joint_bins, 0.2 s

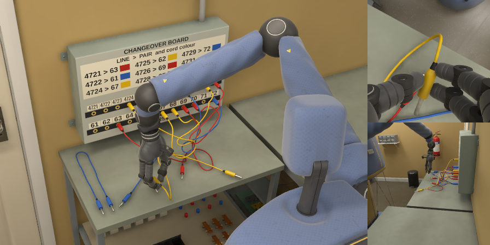R joints 116 11 -120 101 -66 28 64, 696 35 78, -14 -6 -99, -39 92 0, 8, tips 0 -17 175, 15 17 177, -15 11 178. Torso joints 596. Base. Camera -484 616 1312, 69 -40 -60, -48 -88 3

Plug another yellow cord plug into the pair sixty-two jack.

132 122 121 127 131 127 76 0 128 128 128 128 128 128 128 128 128 128 128 128 128
